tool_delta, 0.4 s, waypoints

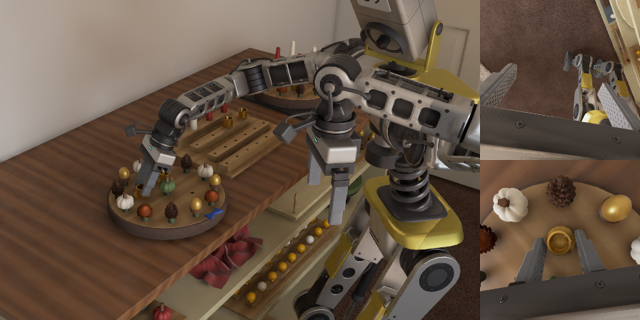R -217 851 1372, -38 91 -18, -43 0 90, 39. L 158 558 885, 0 100 0, -18 0 98, 110. Base. Camera 914, 2 49 87, 100 -3 0

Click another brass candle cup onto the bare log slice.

R505507454500500501500 L500500500 B500500500
